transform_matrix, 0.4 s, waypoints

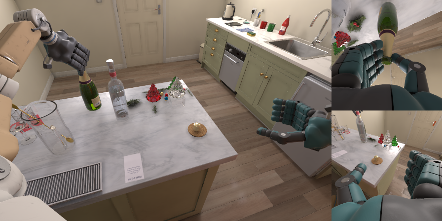R 693 -109 206, 28 92 -26, 96 -28 6, 124, tips 0 -76 180, 43 73 184, 14 73 184, -14 73 184, -43 73 184. L 579 793 287, 51 14 -85, -26 97 0, 20, tips 0 26 179, 43 -20 183, 14 -20 183, -14 -20 183, -43 -20 183. Camera 98 46 655, 67 35 -66, 47 -89 0
right matrix: 0.017 0.959 0.283 0.693 0.269 -0.277 0.922 -0.109 0.963 0.060 -0.263 0.206; gripper: 0.124; thumb: 0.000 -0.076 0.180; index: 0.043 0.073 0.184; middle: 0.014 0.073 0.184; ring: -0.014 0.073 0.184; little: -0.043 0.073 0.184
left matrix: -0.820 -0.256 0.512 0.579 -0.216 0.967 0.138 0.793 -0.530 0.003 -0.848 0.287; gripper: 0.020; thumb: 0.000 0.026 0.179; index: 0.043 -0.020 0.183; middle: 0.014 -0.020 0.183; ring: -0.014 -0.020 0.183; little: -0.043 -0.020 0.183

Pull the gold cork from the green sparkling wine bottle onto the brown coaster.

right matrix: 0.017 0.959 0.284 0.693 0.268 -0.278 0.922 -0.109 0.963 0.060 -0.261 0.206; gripper: 0.125; thumb: 0.000 -0.077 0.180; index: 0.043 0.074 0.184; middle: 0.014 0.074 0.184; ring: -0.014 0.074 0.184; little: -0.043 0.074 0.184
left matrix: -0.820 -0.256 0.512 0.578 -0.216 0.967 0.138 0.795 -0.530 0.003 -0.848 0.286; gripper: 0.006; thumb: 0.000 0.008 0.172; index: 0.043 -0.013 0.180; middle: 0.014 -0.011 0.180; ring: -0.014 -0.011 0.180; little: -0.043 -0.013 0.180
